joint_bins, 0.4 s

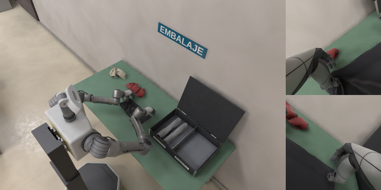R joints 46 22 -70 80 2 -63 83, 723 -32 24, 21 0 -98, 98 -1 21, 40, tips 14 23 134, 25 79 135, 7 79 135, -11 79 131. L joints 31 36 -49 88 5 -52 62, 725 224 24, 21 0 -98, -98 1 -21, 40, tips 14 -22 134, 24 -79 135, 6 -79 135, -12 -79 132. Torso joints 793. Base. Camera -154 -811 1603, 47 47 -75, 72 -69 2

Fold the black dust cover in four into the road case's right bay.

129 127 128 123 129 131 127 99 128 128 128 128 128 128 128 128 128 128 128 128 130 127 128 124 129 130 127 99 128 128 128 128 128 128 128 128 128 128 128 128 128 128 128 128
